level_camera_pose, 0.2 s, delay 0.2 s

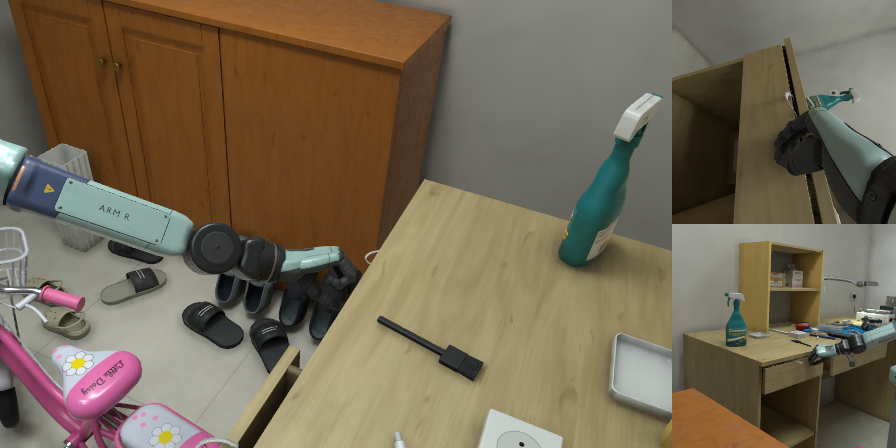R 58 649 640, 63 72 -29, 68 -34 65, 1, tips 15 38 124, 23 56 126, 6 51 123, -10 40 66, -22 39 59. Camera 720, 4 61 79, 100 -6 0
R514662410563572471568466565001t500500500i500500500m500500500r500500500l500500500

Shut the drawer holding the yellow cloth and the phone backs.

R514662410563572471569466564016m500531509l501500499
